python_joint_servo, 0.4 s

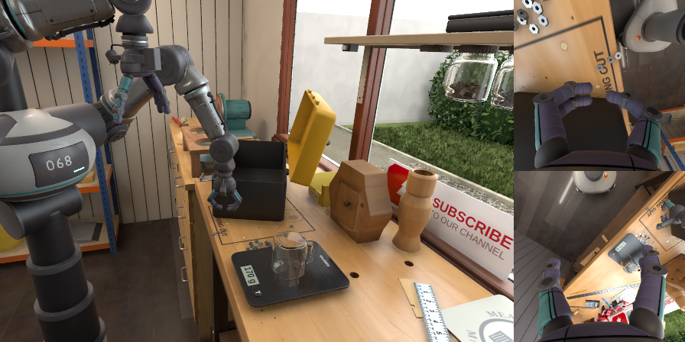R joints 143 -11 56 41 155 106 135, 325 23 357, 0 0 -100, 0 100 0, 83, tips 0 -50 96, 8 49 97, -8 49 97. L joints 135 9 -12 107 4 -27 6, 323 267 61, 0 0 -100, -91 -41 0, 13, tips 0 12 84, 8 -12 85, -8 -12 85. Torso joints 390. Camera 722 -346 462, -42 83 -37, 89 46 3
right.servo_j([2.491, -0.200, 0.969, 0.722, 2.702, 1.847, 2.358])
right.gripper.move(0.083)
right.move_thumb(0.000, -0.050, 0.096)
right.move_index(0.008, 0.049, 0.097)
right.move_middle(-0.008, 0.049, 0.097)
left.servo_j([2.348, 0.166, -0.207, 1.866, 0.068, -0.473, 0.100])
left.gripper.move(0.013)
left.move_thumb(0.000, 0.012, 0.084)
left.move_index(0.008, -0.012, 0.085)
left.move_middle(-0.008, -0.012, 0.085)
torso.move(0.390)

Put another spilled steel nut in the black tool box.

right.servo_j([2.491, -0.199, 0.969, 0.723, 2.702, 1.847, 2.359])
left.servo_j([2.172, 0.204, -0.168, 1.808, 0.066, -0.354, 0.082])
left.gripper.move(0.012)
left.move_middle(-0.008, -0.011, 0.085)
